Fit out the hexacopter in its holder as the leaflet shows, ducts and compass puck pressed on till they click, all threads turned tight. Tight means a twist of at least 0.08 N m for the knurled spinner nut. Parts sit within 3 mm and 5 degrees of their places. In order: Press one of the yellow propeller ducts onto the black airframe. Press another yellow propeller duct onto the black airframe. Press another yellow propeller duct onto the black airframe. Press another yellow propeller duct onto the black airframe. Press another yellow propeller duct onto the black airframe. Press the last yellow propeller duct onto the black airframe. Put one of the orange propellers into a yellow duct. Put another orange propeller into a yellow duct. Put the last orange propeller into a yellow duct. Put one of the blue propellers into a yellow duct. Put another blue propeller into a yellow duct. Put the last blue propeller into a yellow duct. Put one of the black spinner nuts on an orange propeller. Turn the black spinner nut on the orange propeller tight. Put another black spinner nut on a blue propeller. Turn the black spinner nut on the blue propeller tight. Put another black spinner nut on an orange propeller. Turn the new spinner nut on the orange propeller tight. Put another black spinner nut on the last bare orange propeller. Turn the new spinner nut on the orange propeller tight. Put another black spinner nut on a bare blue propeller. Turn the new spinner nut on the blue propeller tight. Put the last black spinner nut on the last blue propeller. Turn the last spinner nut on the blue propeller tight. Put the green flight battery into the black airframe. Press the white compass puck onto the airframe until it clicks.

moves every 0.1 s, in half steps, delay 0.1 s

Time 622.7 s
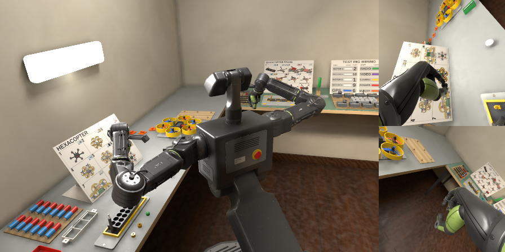C523 R586641645500600501488499599011t517529606i518565608m506544574r490540566l479539559e651622585 L417647522474597499504500400002t515466624i516441626m507456567r490458560l479460554e445618426

B549448524
B549448524
B549448524
B548449524
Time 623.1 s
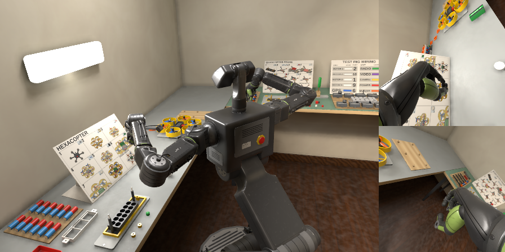C523 R586641678500600501481499598011t517529606i518565608m506544574r490540566l479539559e656622623 L428647543474597497511500401002t515466624i516441626m507456567r490458560l479460554e462618449

B546450523
B545451522
B543453521
B541456520
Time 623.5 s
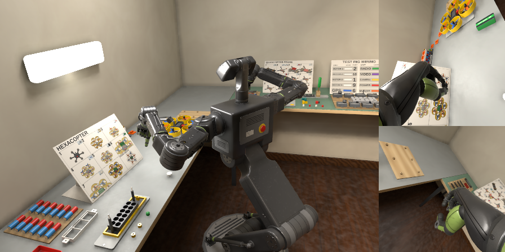C523 R585641710500600500474500597011t517529606i518565608m506544574r490540566l479539559e658622660 L436647563474597495518500402002t515466624i516441626m507456567r490458560l479460554e477618472

B539458519
B536461518
B533464517
B531467515
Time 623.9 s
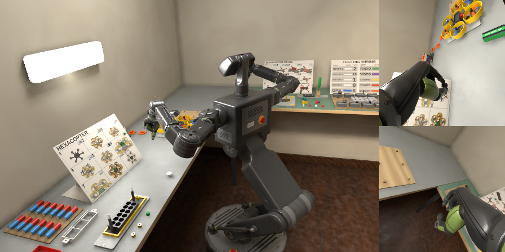C523 R582641735500600500469500595011t517529606i518565608m506544574r490540566l479539559e658622691 L441647581475597494524500403002t515466624i516441626m507456567r490458560l479460554e488618493

B528470513
B524473512
B520477511
B517481509
